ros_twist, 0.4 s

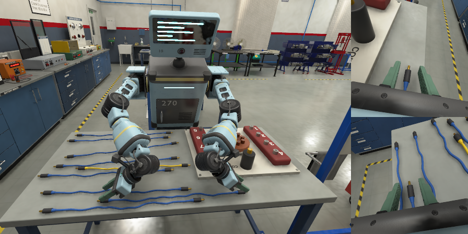R 624 -330 48, -1 -79 -61, -100 0 1, 40. L 626 216 50, -1 78 -63, 100 1 0, 40. Base. Camera 1122 -127 604, -89 10 -44, 10 99 3

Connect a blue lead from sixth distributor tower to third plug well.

right_twist: {linear: {x: 0.005, y: 0.000, z: -0.043}, angular: {x: 0.00, y: 0.01, z: -0.01}}
right_gripper: {position: 0.026}
left_twist: {linear: {x: 0.005, y: -0.007, z: -0.046}, angular: {x: 0.01, y: 0.00, z: -0.02}}
left_gripper: {position: 0.026}
cmd_vel: {linear: {x: 0.000, y: 0.000}, angular: {z: 0.000}}
